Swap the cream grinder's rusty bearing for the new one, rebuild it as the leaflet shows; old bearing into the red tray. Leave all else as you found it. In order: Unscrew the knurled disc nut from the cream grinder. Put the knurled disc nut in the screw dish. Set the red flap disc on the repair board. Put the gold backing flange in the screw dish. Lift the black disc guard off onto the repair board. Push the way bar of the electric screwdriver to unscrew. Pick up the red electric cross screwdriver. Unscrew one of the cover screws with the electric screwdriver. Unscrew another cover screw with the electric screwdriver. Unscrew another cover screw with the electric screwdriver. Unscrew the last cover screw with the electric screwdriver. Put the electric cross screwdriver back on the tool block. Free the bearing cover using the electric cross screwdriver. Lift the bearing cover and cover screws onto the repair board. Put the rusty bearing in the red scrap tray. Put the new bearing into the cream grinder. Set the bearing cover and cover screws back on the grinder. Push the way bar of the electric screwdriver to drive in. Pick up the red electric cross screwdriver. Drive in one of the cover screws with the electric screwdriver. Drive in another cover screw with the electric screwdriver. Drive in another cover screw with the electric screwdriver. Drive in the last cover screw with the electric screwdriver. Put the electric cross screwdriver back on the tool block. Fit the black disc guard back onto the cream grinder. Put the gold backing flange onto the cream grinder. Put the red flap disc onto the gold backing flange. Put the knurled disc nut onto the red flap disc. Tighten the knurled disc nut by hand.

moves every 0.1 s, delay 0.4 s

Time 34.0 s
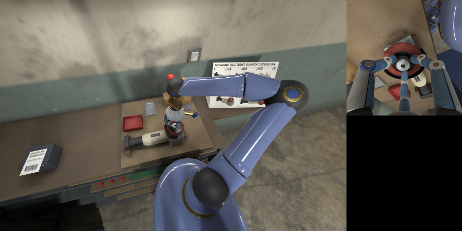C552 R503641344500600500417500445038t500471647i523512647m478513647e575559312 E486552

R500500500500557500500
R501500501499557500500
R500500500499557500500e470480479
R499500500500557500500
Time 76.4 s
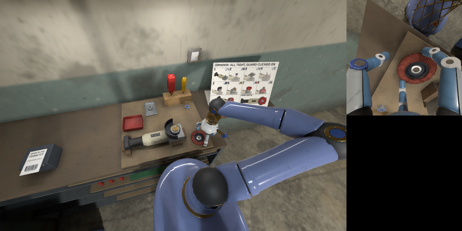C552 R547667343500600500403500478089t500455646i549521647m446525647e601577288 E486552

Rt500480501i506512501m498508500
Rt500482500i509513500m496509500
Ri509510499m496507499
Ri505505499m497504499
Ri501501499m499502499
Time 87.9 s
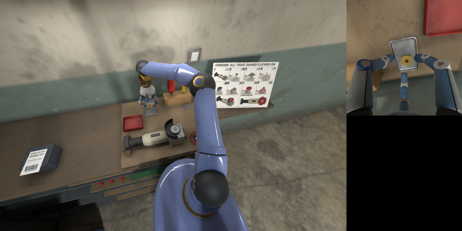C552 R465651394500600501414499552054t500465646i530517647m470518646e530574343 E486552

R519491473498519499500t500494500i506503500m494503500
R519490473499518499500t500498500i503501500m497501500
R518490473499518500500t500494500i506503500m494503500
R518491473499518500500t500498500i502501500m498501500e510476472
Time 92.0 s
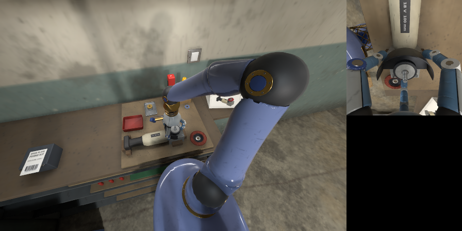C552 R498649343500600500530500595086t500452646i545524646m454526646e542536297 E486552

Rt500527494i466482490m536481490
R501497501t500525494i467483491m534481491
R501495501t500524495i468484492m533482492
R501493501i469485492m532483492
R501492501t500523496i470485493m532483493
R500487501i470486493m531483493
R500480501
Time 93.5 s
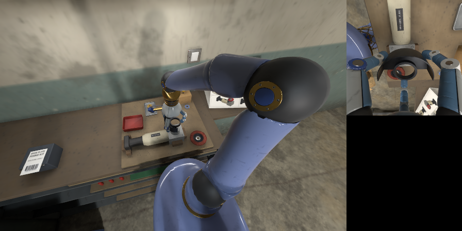C552 R497635351500600500539500592086t500452646i545525646m454527646e542535294 E486552

R492536537501516500500e504535547
R495544525502516501500e506534539
R497544514502513501500e507530530
R498537505501507500500t500521496i471487493e506524522
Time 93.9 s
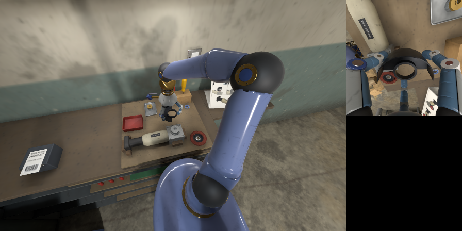C552 R492643371500600499559501581086t500452646i545525646m454527646e543547317 E486552

R499528501501503500500e506518515
R500519499e506513509
R500511499501500501500e505508505
Re503504502
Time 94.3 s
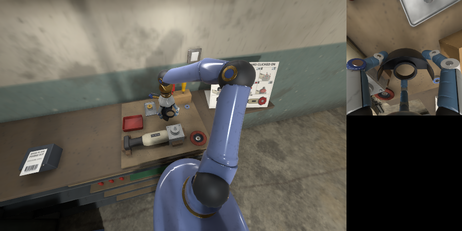C552 R491659379500600499572500569086t500452646i544525646m454527646e545561332 E486552

R500500500
hold
hold
Rt500511499i485493499m516492499
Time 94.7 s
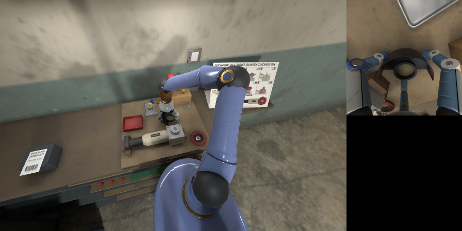C552 R491667379500600500573500568086t500452646i544526646m454527646e547565334 E486552

Rt500501500i500500501m500500501
Rt500499500i501500500m499500500
Rt500498500i501500500m499500500
Rt500498500i501501500m499500500
Rt500498500i502501500m499501500
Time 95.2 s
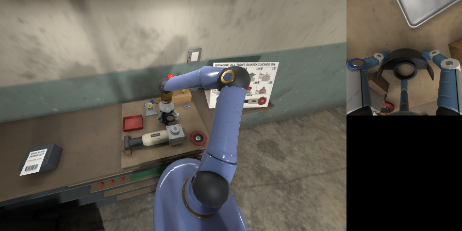C552 R491667379500600500573500568088t500451646i545526647m453527647e547565334 E486552

Rt500490500i507504500m493504500
Rt500489500i507505499m492505499
Ri505503499m495503499
Rm500501500
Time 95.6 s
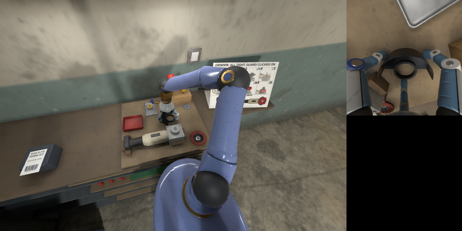C552 R491667379500600500573500568093t500448646i548527647m450528647e547565334 E486552

Rm502499500
hold
hold
hold
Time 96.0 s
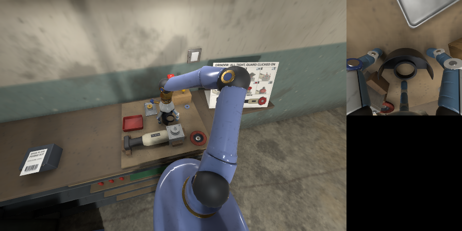C552 R491667379500600500573500568108t500438646i554531646m446531646e547565334 E486552

hold
R500499500
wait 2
R500494500
R500485500
R500479500501497500500
R500476500501492500500
R501479499503482500500
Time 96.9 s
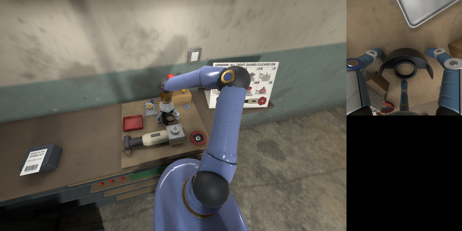C552 R491665379500600500573500568108t500438646i554531646m446531646e547564334 E486552

R503486499505471500500
R505491499507463499500
R506493500507460498500
R506493499507459497500
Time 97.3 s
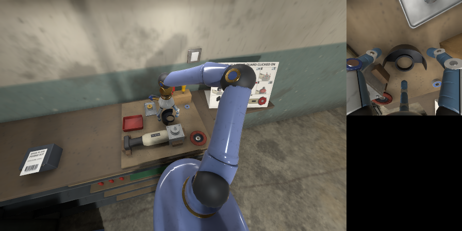C552 R491656379499600503563498578108t500438646i554531646m446531646e549560330 E486552

R506492499508459497500
R506492499508460496500
R506492499508460495500
R505493499509460493500
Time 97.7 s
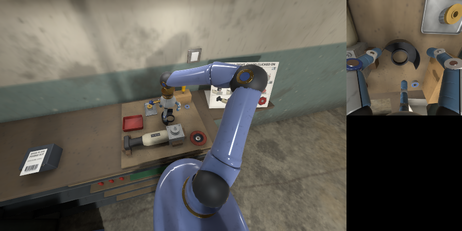C552 R493652379497599513501487599108t500438646i554531646m446531646e556560327 E486552

R506493499509461492500
R506492499509461492500t500499500i501501500
R506492500509462491500
R505494500508467491500
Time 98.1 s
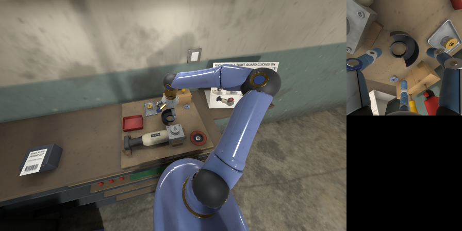C552 R496649379495597523444478579108t500438646i554531646m446531646e563560323 E486552

R504496499507473492500
R503497499505482495500
hold
hold
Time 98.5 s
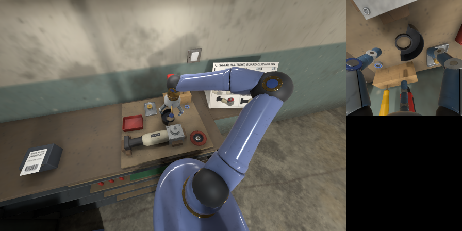C552 R498646379493595532409481537109t500437646i554531646m446531646e569561320 E486552

hold
hold
hold
R504502508
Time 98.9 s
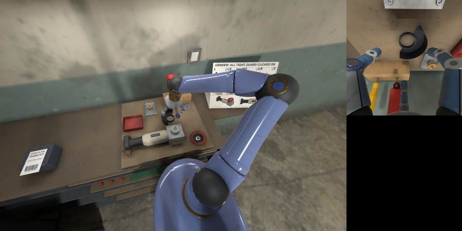C552 R499645379492594534405482526109t500437646i554531646m446531646e571561318 E486552

R508504516e505510507
R511505521
R511505522
R506503519
R501501515
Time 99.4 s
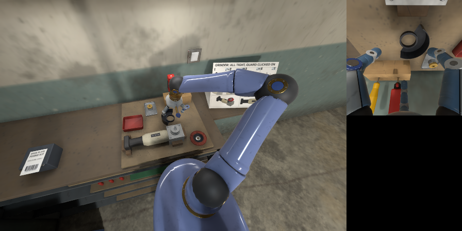C552 R500646382492594533405482526109t500437646i554531646m446531646e572563320 E486552

R499501511
R499500508
R499499507
R499499506m499501500
